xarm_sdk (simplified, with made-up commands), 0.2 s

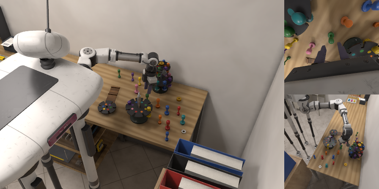R 746 -123 108, -10 9 -99, -64 -77 0, 38. Base. Camera -402 -706 1256, 65 35 -68, 48 -88 0
arm.set_servo_cartesian([746.0, -123.0, 107.6, -180.0, 7.7, -39.7])
arm.set_gripper_position(291)
base.move(0.0, 0.0, 0.0)

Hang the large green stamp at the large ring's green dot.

arm.set_servo_cartesian([746.8, -122.5, 95.6, -179.9, 7.5, -39.8])
base.move(-0.1, 0.2, 0.0)
